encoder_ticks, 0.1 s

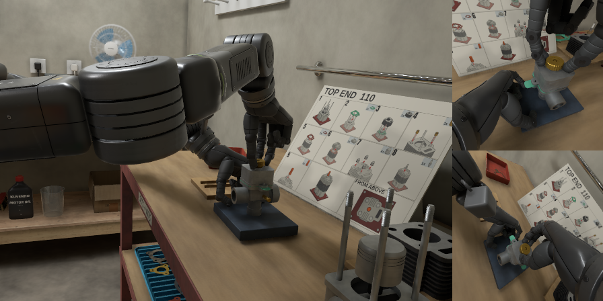R joints 109 16 -84 75 -90 64 -170, 602 38 135, 0 0 -100, 64 77 0, 26, tips 15 26 125, 24 66 126, 6 68 126, -10 40 66, -21 39 60. L joints 86 44 -79 106 49 -54 93, 594 80 30, 11 -57 -81, -98 -18 -1, 39, tips 15 -10 115, 15 -84 116, 6 -44 74, -10 -40 66, -21 -39 59. Torso joints 172. Base. Camera 390 -718 329, 19 96 -22, 98 -18 6
3289,2234,1096,2897,1019,2779,115,26,15,26,125,24,66,126,6,68,126,-10,40,66,-21,39,60,3021,2551,1154,3257,2602,1437,3103,39,15,-10,115,15,-84,116,6,-44,74,-10,-40,66,-21,-39,59,172,0,0,2048

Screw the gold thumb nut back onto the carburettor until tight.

3289,2233,1096,2895,1020,2780,114,6,15,30,125,24,60,126,6,61,126,-11,40,66,-21,40,60,3014,2550,1148,3254,2593,1439,3104,41,10,-10,115,15,-86,117,6,-44,74,-10,-40,66,-22,-39,58,172,0,0,2048
